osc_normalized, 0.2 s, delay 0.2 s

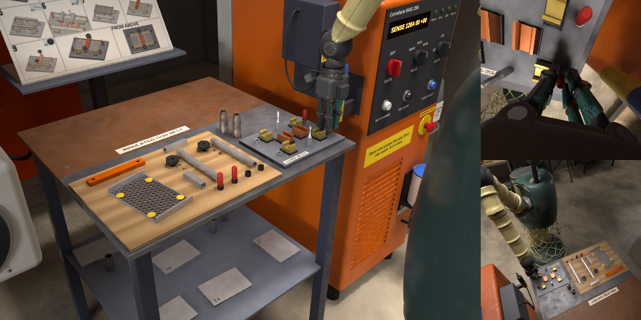R 538 -464 49, 0 0 -100, -31 -95 0, 17. Camera 124 692 646, 45 -73 -52, -85 -52 -1

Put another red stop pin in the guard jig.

[0.009, 0.027, 0.177, 0.000, 0.000, 0.000, 0.37]
